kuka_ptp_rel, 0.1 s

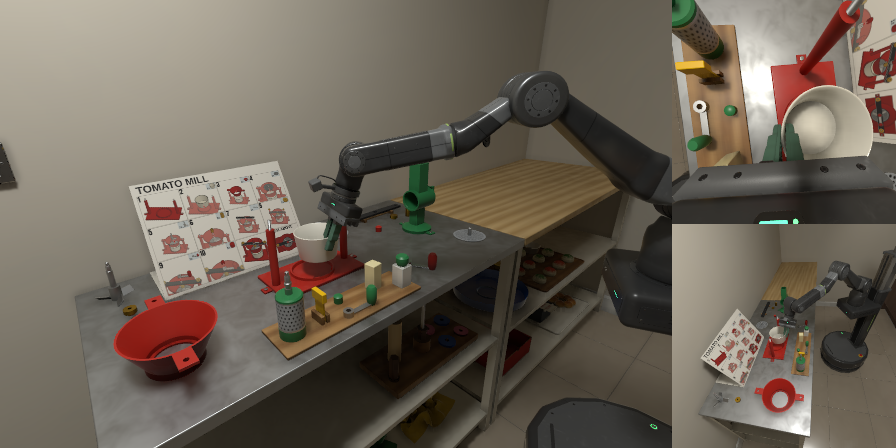R joints -23 67 33 6 61 -42, 815 269 109, 27 22 -94, 87 -47 14, 5. Torso joints 483. Base. Camera 423 976 475, 43 -83 -36, -89 -44 -4

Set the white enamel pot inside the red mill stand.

PTP_REL {A1 0.18, A2 1.34, A3 -1.43, A4 0.06, A5 0.10, A6 -0.19}
GRIP(0.0)
